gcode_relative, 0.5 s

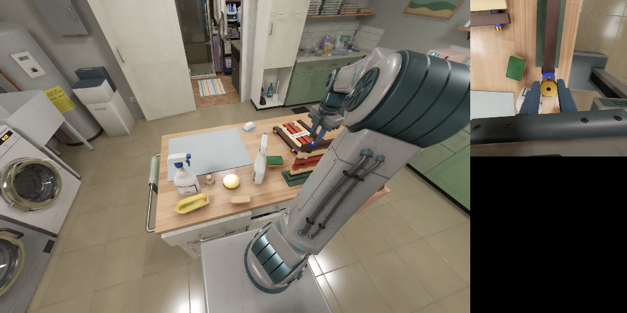R 399 -311 297, -1 0 -100, -98 -17 1, 25. Base. Head -14 48. Camera 0 130 725, 65 -16 -74, -24 -97 0

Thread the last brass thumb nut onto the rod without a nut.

G91 G1 X0.2 Y-1.7 Z-5.8 A0.1 B0.0 C0.3 S14.5
